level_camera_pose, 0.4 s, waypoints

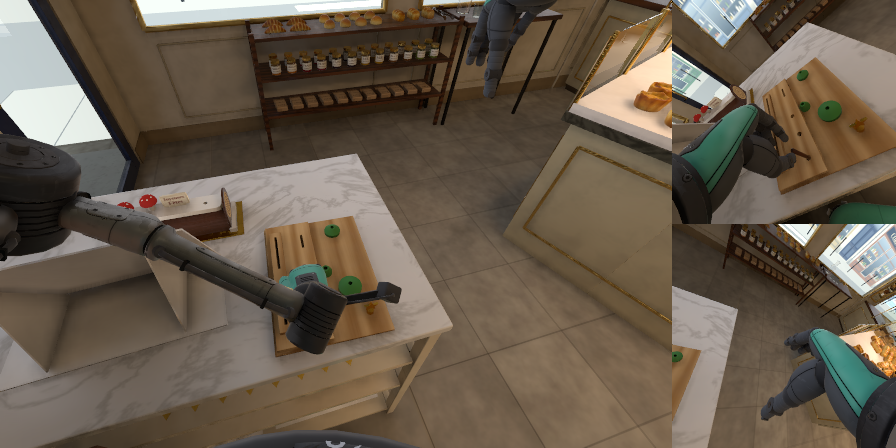R 222 185 485, 0 100 0, 12 0 99, 96, tips 15 -12 123, 21 106 124, 4 106 125, -13 107 122, -28 104 102. L -36 522 276, -1 100 6, 26 6 -96, 10, tips 15 -29 124, 16 -64 125, 6 -44 75, -10 -41 66, -21 -39 59. Base. Camera 626, 0 74 68, 100 0 0
R556546371500600500512500599096t500500500i500500500m500500500r500500500l500500500 L491631319499600506526506404010t500500500i500500500m500500500r500500500l500500500 B500500500

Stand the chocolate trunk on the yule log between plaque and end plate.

R555546371 L491639319499600506526506404010i499499500
